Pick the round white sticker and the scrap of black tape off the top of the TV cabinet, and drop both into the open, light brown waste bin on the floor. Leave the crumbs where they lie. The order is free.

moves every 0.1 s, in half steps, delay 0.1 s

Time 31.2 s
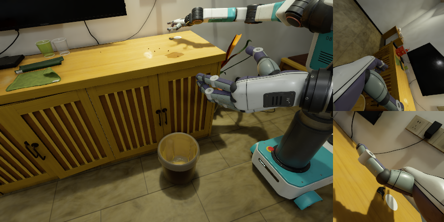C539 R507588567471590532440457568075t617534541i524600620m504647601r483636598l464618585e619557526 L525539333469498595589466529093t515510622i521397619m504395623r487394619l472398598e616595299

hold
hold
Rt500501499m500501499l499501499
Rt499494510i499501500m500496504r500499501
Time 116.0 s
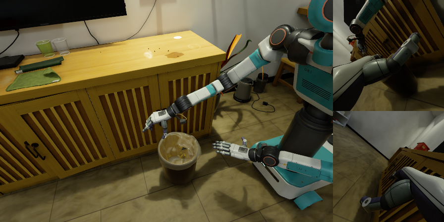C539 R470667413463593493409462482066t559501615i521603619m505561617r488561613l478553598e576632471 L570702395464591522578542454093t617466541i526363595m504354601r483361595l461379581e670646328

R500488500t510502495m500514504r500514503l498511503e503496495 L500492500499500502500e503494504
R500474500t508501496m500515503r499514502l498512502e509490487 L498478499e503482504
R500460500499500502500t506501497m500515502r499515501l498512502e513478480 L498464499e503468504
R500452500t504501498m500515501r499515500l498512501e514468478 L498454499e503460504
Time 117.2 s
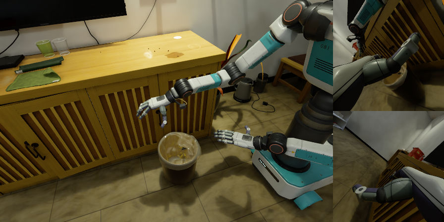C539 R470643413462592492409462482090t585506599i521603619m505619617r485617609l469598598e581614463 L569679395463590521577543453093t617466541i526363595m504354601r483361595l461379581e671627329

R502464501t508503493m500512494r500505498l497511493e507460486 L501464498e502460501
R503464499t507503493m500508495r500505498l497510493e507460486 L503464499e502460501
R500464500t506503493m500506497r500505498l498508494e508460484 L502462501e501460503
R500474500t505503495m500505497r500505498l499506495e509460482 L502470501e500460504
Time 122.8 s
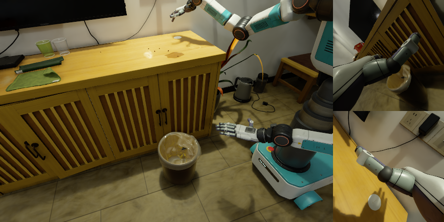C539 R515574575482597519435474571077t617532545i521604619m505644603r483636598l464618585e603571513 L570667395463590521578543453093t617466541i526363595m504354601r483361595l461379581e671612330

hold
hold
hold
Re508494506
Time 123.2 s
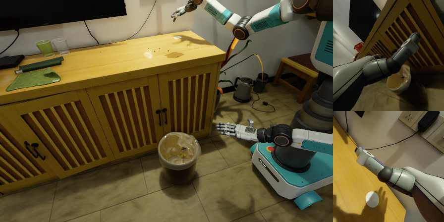C539 R516575577484597518435476572077t617532545i521604619m505644603r483636598l464618585e603571513 L570667395463590521578543453093t617466541i526363595m504354601r483361595l461379581e671612330

Re520484517
R502500501e530476525
Re532470526
Re530468525
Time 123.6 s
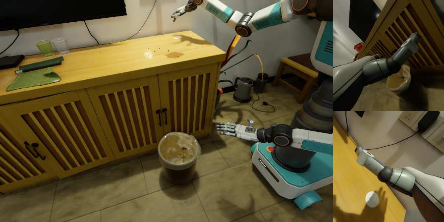C539 R516575577484597518435476572077t617532545i521604619m505644603r483636598l464618585e607568517 L570667395463590521578543453093t617466541i526363595m504354601r483361595l461379581e671612330

Re527466523
Re523466521
Re522464518
Re520464517
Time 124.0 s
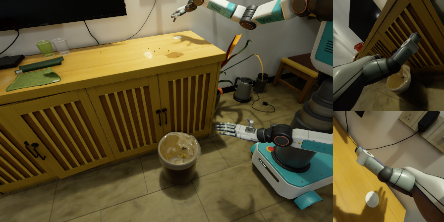C539 R516575577484597518435476572077t617532545i521604619m505644603r483636598l464618585e613560522 L570667395463590521578543453093t617466541i526363595m504354601r483361595l461379581e671612330

Re517464515
Re513466514
Re516462513
Re512466511
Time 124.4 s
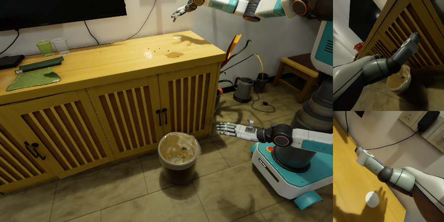C539 R516575577484597518435476572077t617532545i521604619m505644603r483636598l464618585e617552525 L570667395463590521577543453093t617466541i526363595m504354601r483361595l461379581e671612330

R499498497e505476507
Re503486504
R500498500
hold
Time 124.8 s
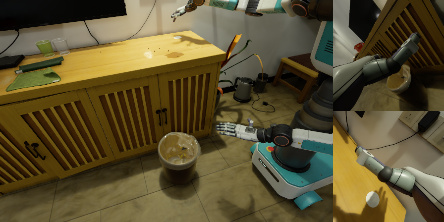C539 R516575576483597518435476572077t617532545i521604619m505644603r483636598l464618585e619547527 L570667395463590521578543453093t617466541i526363595m504354601r483361595l461379581e671612330

hold
R517522484505500503500
R532544469510500507500
R539556464511500510500
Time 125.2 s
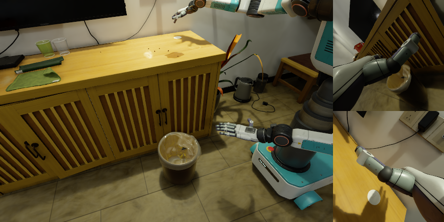C539 R519578574482596521436473572077t617532545i521604619m505644603r483636598l464618585e621549527 L570668395463590521578543453093t617466541i526363595m504354601r483361595l461379581e671612330

R540558462511500510500
R541558460511500510500
R538556461509500509500
R530554468507500508500
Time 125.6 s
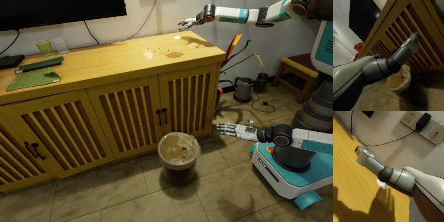C539 R527591566475592529439462569077t617532545i521604619m505644603r483636598l464618585e635561524 L570667395463590521578543453093t617466541i526363595m504354601r483361595l461379581e671612330

R520550479504500505500e529530483
R512532490
R504510497
R500500500500500500500
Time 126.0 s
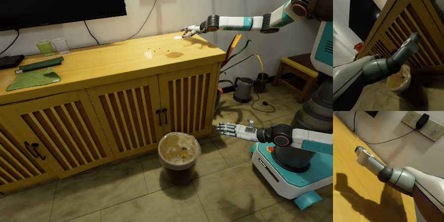C539 R531599562472591532440458568077t617532545i521604619m505644603r483636598l464618585e642568520 L570667395463590521578543453093t617466541i526363595m504354601r483361595l461379581e671612330

hold
hold
R479524527
R459544549
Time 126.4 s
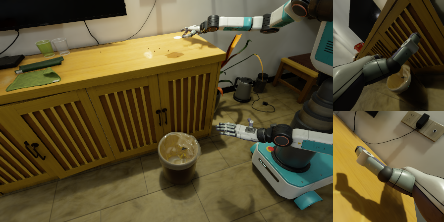C539 R530600563472591532440458568077t617532545i521604619m505644603r483636598l464618585e641569520 L570667395463590521577543453093t617466541i526363595m504354601r483361595l461379581e671612330

R468532535
hold
R499518506i503497501
Ri505496501
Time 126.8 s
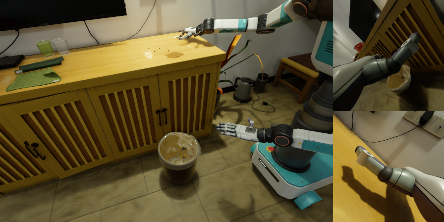C539 R525603569470589533441455567078t617532545i520605618m505644603r483636598l464618585e635569520 L570667395463590522577543453093t617466541i526363595m504354601r483361595l461379581e672612330

R497514505i506494502
R494498508
R489480512i506494502
R486468513i504494502e485464517
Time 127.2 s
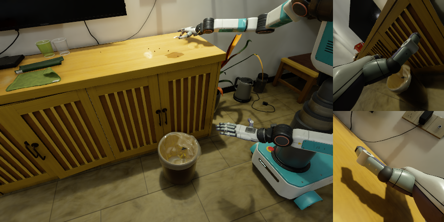C539 R525602570470590533441456568076t617532545i523600620m505644603r483636598l464618585e635569520 L570667395463590521577543453093t617466541i526363595m504354601r483361595l461379581e671612330

R487456511i500495502
R487434511i496500500
R490428511i496506498
R495450506i497508497
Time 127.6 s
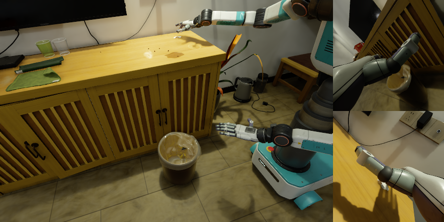C539 R521591573472591532440457568074t617532545i523597621m505644603r483636598l464618585e631562523 L570667395463590521578543453093t617466541i526363595m504354601r483361595l461379581e671612330

Ri499505498
hold
hold
Rt496499513i500494502m500494505r501494506l501498503
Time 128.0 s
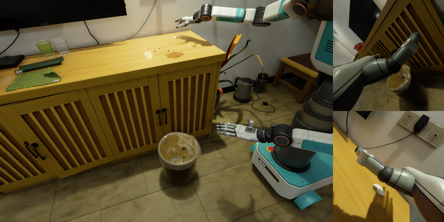C539 R521587573472591532440458568077t617532545i521603619m505644603r483636598l464618585e630560524 L570667395463590521578543453093t617466541i526363595m504354601r483361595l461379581e671612330

Rt491505524i500486503m499487511r502493507l504494507
Rt489509524i501487503m499487510r502488510
Rt489506520i501488502m499486509r501487509l501494506
Rt490500516i500490501m499485508r499486509l498490508
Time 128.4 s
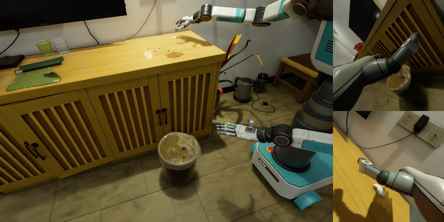C539 R521587573472591532440458568059t607537569i522590622m504631614r485626608l467612591e630560524 L570667395463590521577543453093t617466541i526363595m504354601r483361595l461379581e671612330

Rt490496514i499490501m497485507r495485508l497492506
Rt491496513i500491501m499485506r496485507l499489507
Rt491497511i500491501m501484505r498485506l500488506
Rt492497509i500489500m502484504r501485504l500488506
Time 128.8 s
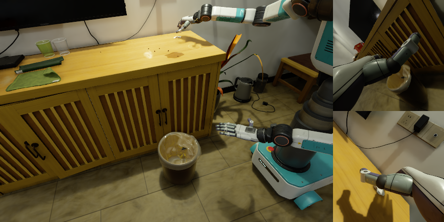C539 R521587573472591532440458568047t595533588i522578624m502612623r481607618l465599599e631560524 L570667395463590521577543453093t617466541i526363595m504354601r483361595l461379581e671612330

Rt493496507i499491499m501484503r502485503l501488505
Rt493497506i499496499m501484502r502485502l502488504
Rt494497506i500498500m501484501r502485501l503488503
R497498501498502499500t500496500m500495500r500495500l504497501
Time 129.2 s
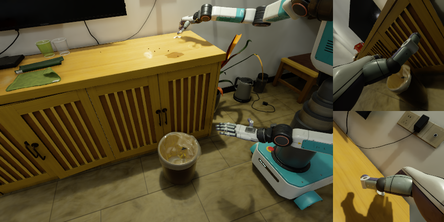C539 R521587573472591532440458568035t586529597i521568623m504591627r483588622l467583606e631560524 L570667395463590521577543453093t617466541i526363595m504354601r483361595l461379581e671612330

R489498503490510493500t500496500m500495500r500495500l505497501
R478498507481518488500t501496500i500502500m500495500r501495500l505497501
R475498509476520485500i500502500m500495500r501495500l504497501
R477498510477522484500t497501503m500495500r501495500l502496501e430436509
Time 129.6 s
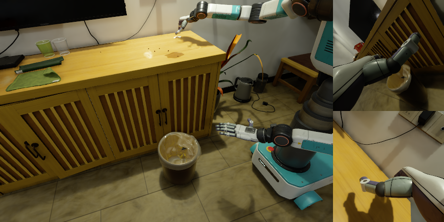C539 R518587574480595524444469577036t585525599i521568624m504583627r484580622l472578607e624556525 L570667395463590521578543453093t617466541i526363595m504354601r483361595l461379581e671612330

R478500509477522484500t494504504i500502500m500495500r500495500l501496501
R481504510479520484500t493505505i500501500m500495499l500496500
R483512516487514491500t493503504m500495499r501495500l500496500
R482520518t494501504i500499500m500495499r501495499l500496500
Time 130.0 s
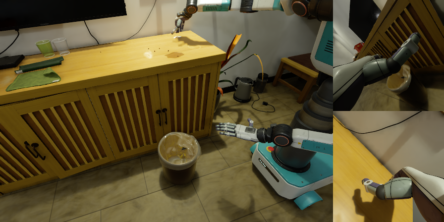C539 R514588576495599510454488588030t579528604i521570623m504577626r485574622l472573608e609542526 L570667395463590521577543453093t617466541i526363595m504354601r483361595l461379581e671612330

R488516510t494500504m500495499r501495499l500496500
R496504503t494499504m500495499r501495499l500496500
R498498499t494499504i500501500m500495499r501496499l500496500
Rt494499503m500495499r500496499l500496500
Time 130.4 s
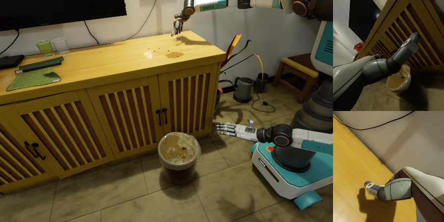C539 R512591578495599510455489589027t571528609i521569624m504571625r486568621l472568608e603536525 L570667395463590521577543453093t617466541i526363595m504354601r483361595l461379581e671612330

Rt494499503m500495499r500496499l500496500
Rt494499503i500499500m500497499r501496499l500498500
Rt494499503m500495499r501496499l500496500
Rt494499503m500496499r501496499l500496500
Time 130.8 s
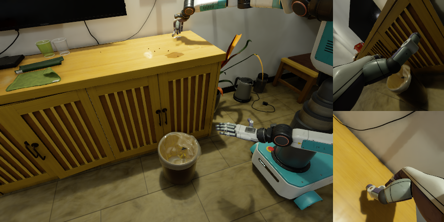C539 R512591578495599510455489589026t564527612i521570624m504566624r486564620l472564608e603536525 L570667395463590521577543453093t617466541i526363595m504354601r483361595l461379581e671612330

Rt494499503i500501500m500496498r500496499l501496500
Rt494500503m500496498r500496499l501496499
Rt493500502m500496498r500496499l501496499
Rt493500502i500499500m500496498r501496498l501496499
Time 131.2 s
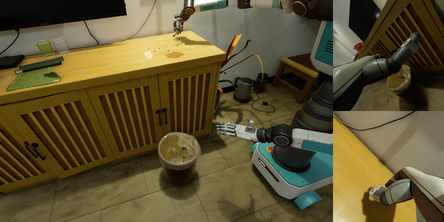C539 R511591578495599510455489589024t556526617i521570624m504560622r487558619l473558607e603536525 L570667395463590521577543453093t617466541i526363595m504354601r483361595l461379581e671612330

Rt493499502m501496498r501496498l502497499
Rt493499502m501496498r501496498l502497499
Rt493500502i500501500m500496498r500496498l502497499
Rt493500502m500496498r500496498l501497499
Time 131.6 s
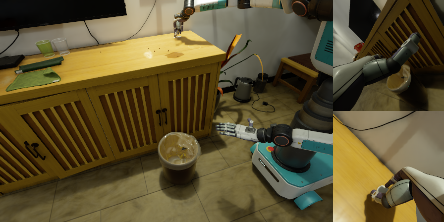C539 R511591578495599510455489589022t546525619i521569624m505555619r488553616l475554606e603536525 L570667395463590521577543453093t617466541i526363595m504354601r483361595l461379581e671612330

Rt493500501m500496498r500496498l501497499
Rt493500501i500499500m500496498r501496498l501497499
R500500500t483501502i500497500m500488491r502488492l505489495
R500502500t483501501m500488491r502488492l504490495
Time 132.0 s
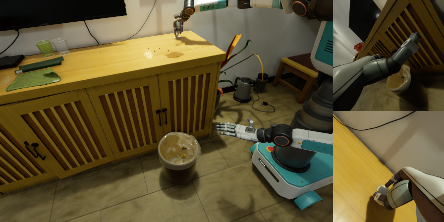C539 R511591578495599510455489589019t537525621i521570624m505549617r489548614l476550605e603536525 L570667395463590521577543453093t617466541i526363595m504354601r483361595l461379581e671612330

R501504498t483502501i500499500m500488491r502488491
R503506499t489501500i500502500m500489490r502489490l502496497
R505506503i500503500m501492491r501491491l502497497
R500502500m501495493r501494492
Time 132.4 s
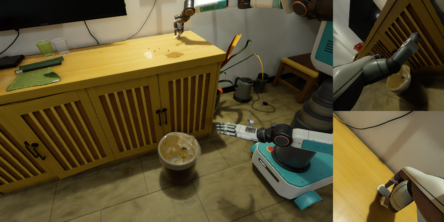C539 R512592578495599510455489589010t518527622i521568624m505535606r491534604l479540600e604536525 L570667395463590521577543453093t617466541i526363595m504354601r483361595l461379581e671612330

R498500499i499500500m500498494r500496494l502498497 L498500499
R496498498i500497500m500499495r500498495l503498497 L499500497
Rm500499495r500498495l503498497
Ri500501500m500499495r500499495l503498497
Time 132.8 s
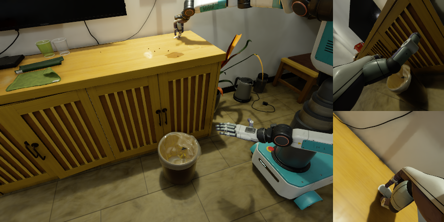C539 R511592578495599510455489589007t515527622i521569624m505530596r491527594l480536595e603535525 L570668395463590521578543453093t617466541i526363595m504354601r483361595l461379581e671612330

R502500501m500499495r500499495l502498497
R504500502i500503500m500499495r500499495l502498497 L501498503
Rt500507500i500492499m500500495r500499495l502499497
Rm500500495r500500495l503499497
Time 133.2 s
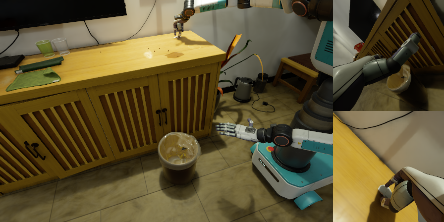C539 R512592578495599510455489589007t515527622i521570624m506528589r492526587l480533592e603535525 L570667395463590521578543453093t617466541i526363595m504354601r483361595l461379581e671612330

Rm500500495r500500496l503499497
Rr500500496l503499496
Rr500500495l502499496
Rl502499496
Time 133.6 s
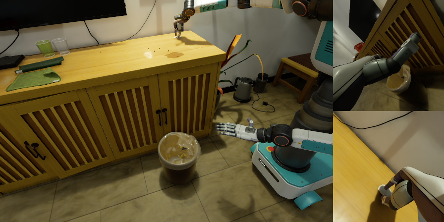C539 R512592578495599510455489589000t516532623i521562623m505529585r492525581l482532588e603535525 L570667395463590521578543453093t617466541i526363595m504354601r483361595l461379581e671612330

Rl502498496
Rl502498495
hold
Rl502499496
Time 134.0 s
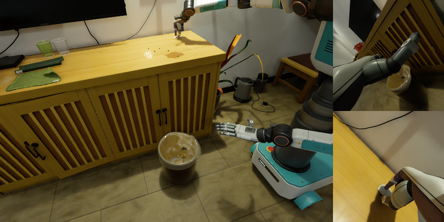C539 R512592578495599510455489589000t516532623i521562623m505529585r492525577l482530584e603535525 L570667395463590521578543453093t617466541i526363595m504354601r483361595l461379581e671612330

Rl502499496
Rl502499496
Rl502499496
R500502500496500498500l502500498
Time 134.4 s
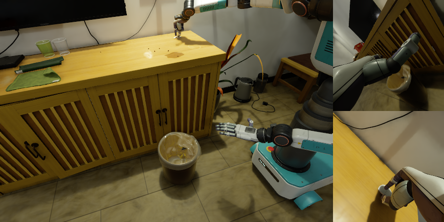C539 R512592578495599510455489589000t516532623i521562623m505529584r492525577l481529581e603535525 L570667395463590521578543453093t617466541i526363595m504354601r483361595l461379581e671612330

R499504502491500495500
R498506504488500494500m500500499l503500498
R495504504488500494500
R496500503493500496500
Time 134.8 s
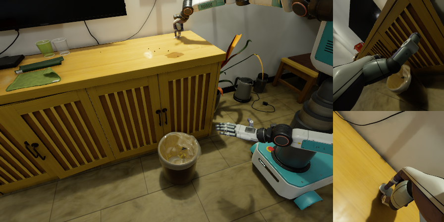C539 R511594578499600503455497589000t516532623i521562623m505529584r492525577l482529580e599530523 L570667395463590521578543453093t617466541i526363595m504354601r483361595l461379581e671612330

Rl502500498
R499498502 L500500500
R501498503
Rl502500498
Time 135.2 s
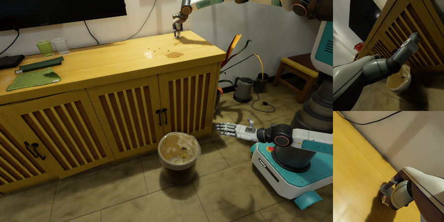C539 R510594578500600501455499589000t516533623i521562623m505529583r492525577l482529579e595527521 L570668395463590521578543453093t617466541i526363595m504354601r483361595l461379581e672612330

hold
hold
R501502498l503500498
R500504500
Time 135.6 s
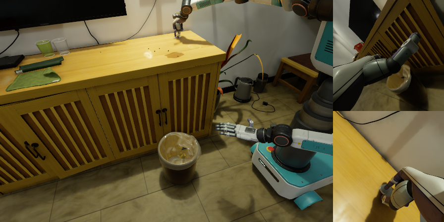C539 R511594578500600501455499589000t516533623i521562623m505529583r492525578l481529578e595527522 L570668395463590521577543453093t617466541i526363595m504354601r483361595l461379581e671612330

R498504499498500499500
Rl502500498
hold
Rt499502499
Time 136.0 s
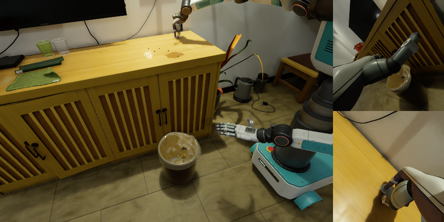C539 R511594578500600500455500589000t515533622i521562623m505529583r492525577l481529577e594526521 L570668395463590521577543453093t617466541i526363595m504354601r483361595l461379581e671612330

Ri500497500l503500498
Rt498506499i500495499
Rt500509497
Rt501509497i501497499
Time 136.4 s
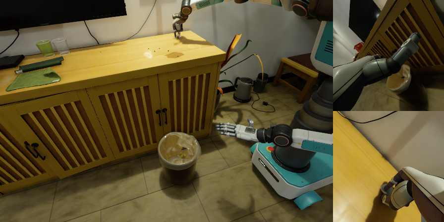C539 R511595578500600500455500589000t515535622i521558622m505529583r492525577l481529576e594526521 L570668395463590521577543453093t617466541i526363595m504354601r483361595l461379581e671612330

Rt501509497i500498500
Ri500497499
Rt500507498i500496499
Rt500507498i500498499
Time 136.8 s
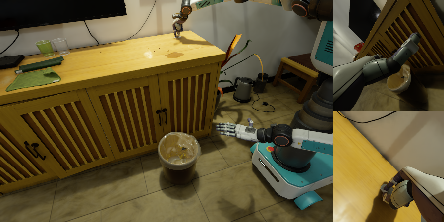C539 R511595578500600500455500589000t517539620i521555621m505530583r492525577l481529576e594526521 L570668395463590521578543453093t617466541i526363595m504354601r483361595l461379581e671612330

Ri500499500
Rt500507498
Rt500507498i500497499
R500500500i499500500 L500500500
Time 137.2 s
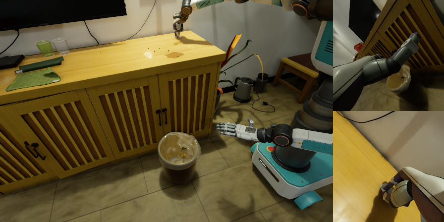C539 R511594578500600500455500589000t517541620i521555621m505530583r492525577l481529576e595526521 L570667395463590521577543453093t617466541i526363595m504354601r483361595l461379581e671612330

R499498497t500507497 L498498499
Rt500508497i500499499
Ri500499500
R500500500i500498499
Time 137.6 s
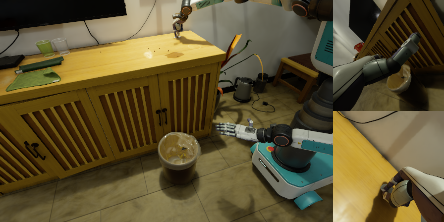C539 R511594578500600500455500589000t518543620i521556621m505530583r492525577l481529576e594526521 L570667395463590521578543453093t617466541i526363595m504354601r483361595l461379581e671612330

R504500502i500496499 L502500501
R503498504
R501494503502500501500t500507498
R499492502504500502500t499507497
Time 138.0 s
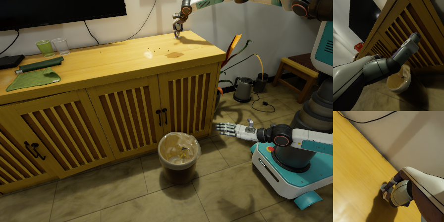C539 R511594578500600500455500589000t518543620i522556621m505530583r492525577l481529576e594526521 L570667395463590521578543453093t617466541i526363595m504354601r483361595l461379581e671612330

R500492500i499497499
R499490502504500502500t499507497
R499488502i500497499
R497490501504500502500i500496499
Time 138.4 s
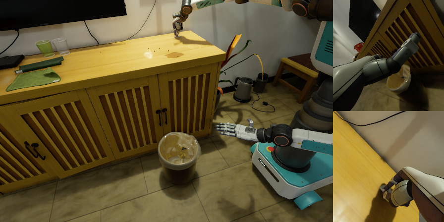C539 R510592579499600503455497589000t518544620i521557621m505530583r492525577l481529576e596527522 L570668395463590521578543453093t617466541i526363595m504354601r483361595l461379581e671612330

R497490501
R500490500504500502500
R500492500i500499500
hold
